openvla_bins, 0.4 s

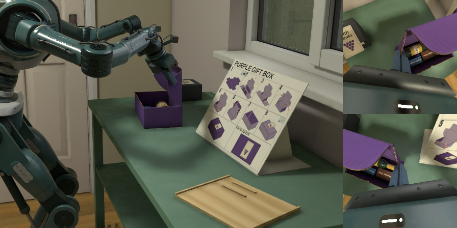R 4 -119 1813, 42 68 61, 69 20 -70, 2. L -53 -195 2070, 53 85 4, -36 26 -89, 2. Base. Camera 581, 2 -96 -28

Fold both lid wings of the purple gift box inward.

121 125 138 128 186 145 0 126 131 116 129 71 111 0 128 128 128
